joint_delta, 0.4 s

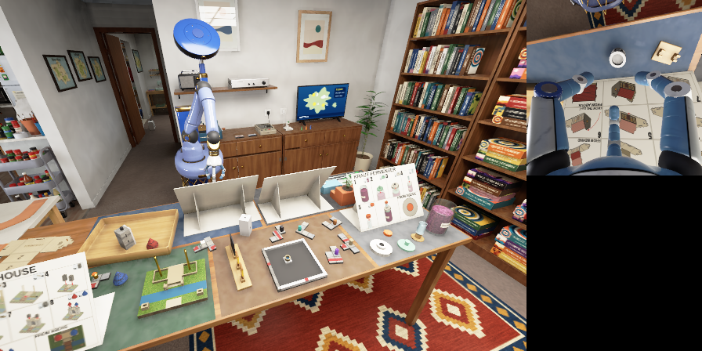R joints -64 23 -49 129 18 36 -46, 398 101 167, 6 -10 -99, 65 76 -3, 68, tips 0 -42 147, 36 21 146, -36 21 147. Torso joints 580. Base. Camera 1598 16 801, -84 28 -47, 32 95 -2

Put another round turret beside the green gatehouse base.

R726603711504666392204501t500499500i500500500m500500500 B500500500
